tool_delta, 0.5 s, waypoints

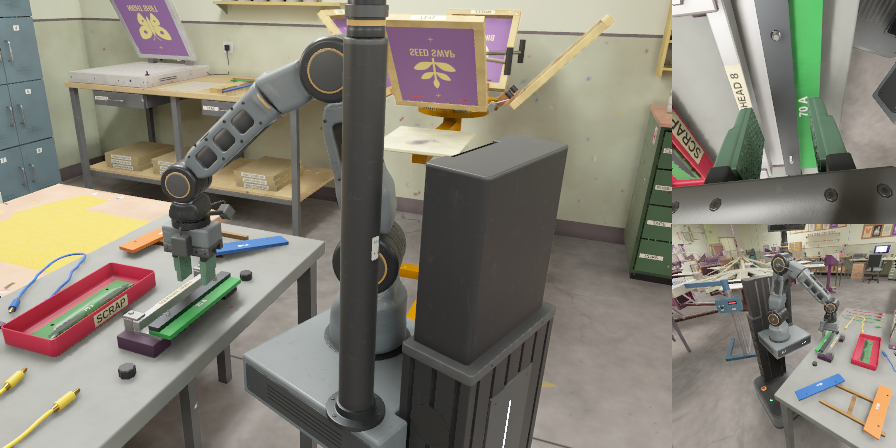R -262 493 968, 0 100 0, 95 0 -31, 40. Base. Camera 586, 0 37 93, 100 -1 0

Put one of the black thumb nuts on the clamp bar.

R645512501500500450500 B500500500
